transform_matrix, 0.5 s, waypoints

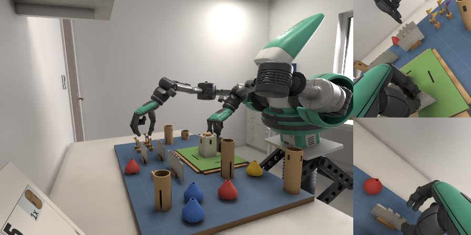R 714 -18 138, 6 1 -100, 98 17 6, 30, tips 15 25 125, 23 69 125, 6 69 125, -10 41 66, -21 39 60. L 403 -26 89, 7 4 -100, -97 -22 -7, 0, tips 16 -37 124, 24 -51 126, 7 -53 125, -10 -43 56, -22 -42 51. Base. Camera 753 832 347, -20 -96 -18, -98 21 -3
right matrix: -0.168 0.984 0.063 0.714 0.986 0.167 0.011 -0.018 0.000 0.064 -0.998 0.138; gripper: 0.030; thumb: 0.015 0.025 0.125; index: 0.023 0.069 0.125; middle: 0.006 0.069 0.125; ring: -0.010 0.041 0.066; little: -0.021 0.039 0.060
left matrix: 0.218 -0.974 0.066 0.403 -0.976 -0.216 0.043 -0.026 -0.027 -0.074 -0.997 0.089; gripper: 0.000; thumb: 0.016 -0.037 0.124; index: 0.024 -0.051 0.126; middle: 0.007 -0.053 0.125; ring: -0.010 -0.043 0.056; little: -0.022 -0.042 0.051
base: 0.000 0.000 0.000

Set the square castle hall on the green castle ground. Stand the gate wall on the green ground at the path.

right matrix: -0.166 0.984 0.071 0.719 0.986 0.165 0.014 -0.006 0.002 0.072 -0.997 0.123; index: 0.024 0.069 0.125; middle: 0.007 0.069 0.125
left matrix: 0.215 -0.974 0.074 0.403 -0.976 -0.212 0.048 -0.026 -0.031 -0.083 -0.996 0.090; thumb: 0.018 -0.049 0.120; index: 0.023 -0.045 0.124; middle: 0.005 -0.047 0.123
